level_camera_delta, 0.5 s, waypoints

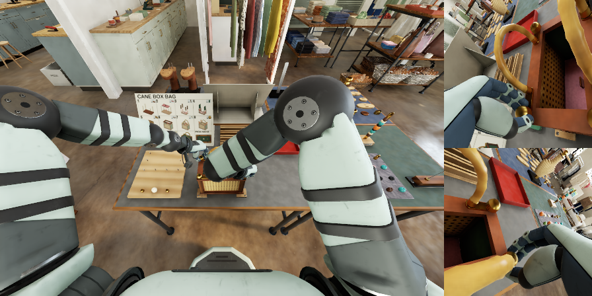R 91 534 294, 1 100 0, 82 0 57, 13, tips 11 27 103, 20 54 105, 5 52 104, -8 34 48. L -92 536 383, 0 100 0, -71 0 -70, 13, tips 13 -29 103, 20 -53 105, 5 -56 105, -8 -35 48. Base. Head 0 50. Camera 682, 0 77 64, 100 0 0

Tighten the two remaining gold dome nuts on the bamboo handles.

R501501499500500500487t505512496i498492498m500494498r499502499 L501501499500500500487t500490496i499503499m500507498r500499499 B500500500 E501500
